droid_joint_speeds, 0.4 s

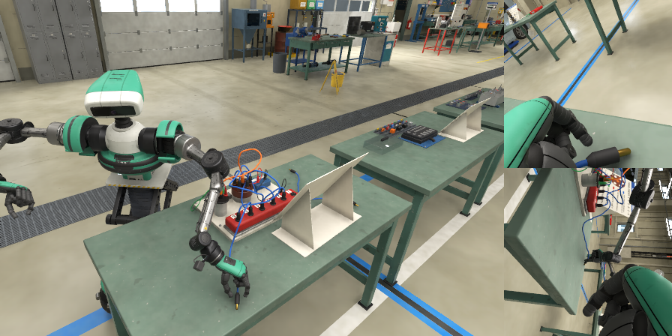R joints 46 95 -39 115 153 -52 -133, 466 -247 179, 66 40 -64, -42 90 12, 15, tips 15 26 124, 15 69 125, 6 43 74, -10 40 66, -21 39 59. L joints 105 52 -120 62 54 -70 117, 627 565 28, 20 16 -97, -3 -99 -17, 20, tips 15 -23 124, 15 -72 125, 7 -44 74, -10 -40 66, -21 -39 60. Torso joints 199. Base. Camera 1359 620 917, -88 -3 -48, -6 100 4

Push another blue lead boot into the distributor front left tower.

[0.00, 0.00, 0.00, 0.00, 0.00, 0.00, 0.00, 0.84, 0.000, 0.000, 0.000, 0.000, 0.000, 0.000, 0.000, 0.000, 0.000, 0.000, 0.000, 0.000, 0.000, 0.000, 0.000, -0.02, -0.03, 0.01, -0.04, 0.00, 0.04, -0.03, 0.83, 0.000, -0.010, 0.002, 0.000, 0.010, 0.000, 0.000, 0.000, 0.000, 0.000, 0.000, 0.000, 0.000, 0.000, 0.000, 0.000, 0.000, 0.000, 0.000]
